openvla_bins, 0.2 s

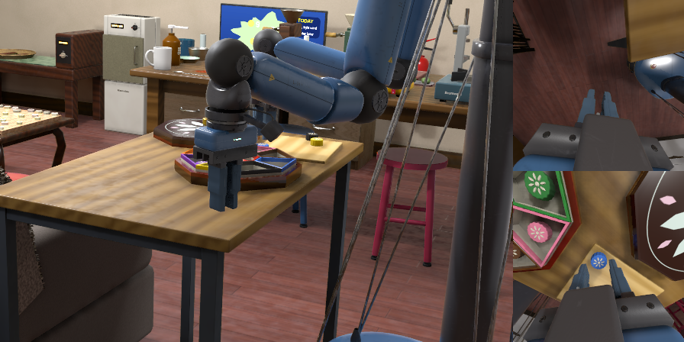R 17 -97 1984, -5 96 26, -48 -26 84, 39. L -53 49 1262, -5 96 26, 72 -15 68, 16. Base. Camera 480, 5 -96 -26

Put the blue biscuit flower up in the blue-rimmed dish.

127 133 129 128 126 127 106 128 128 128 128 128 128 44 128 128 128
